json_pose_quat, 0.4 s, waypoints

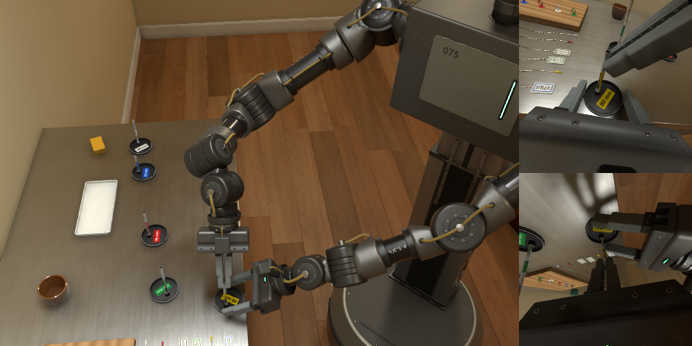R 679 -230 961, 45 39 -80, -64 77 1, 5. L 675 -223 901, 56 -67 -48, -77 -64 0, 66. Camera 1122 257 1961, -53 -46 -71, -65 76 -1
{"right": {"position": [0.679, -0.230, 0.961], "rotation": [0.293, -0.323, 0.893, 0.113], "gripper": 0.005}, "left": {"position": [0.675, -0.223, 0.901], "rotation": [0.214, 0.780, -0.365, 0.461], "gripper": 0.066}}

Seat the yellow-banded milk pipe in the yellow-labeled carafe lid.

{"right": {"position": [0.682, -0.227, 0.961], "gripper": 0.020}, "left": {"position": [0.675, -0.224, 0.898], "rotation": [0.213, 0.781, -0.366, 0.459], "gripper": 0.057}}
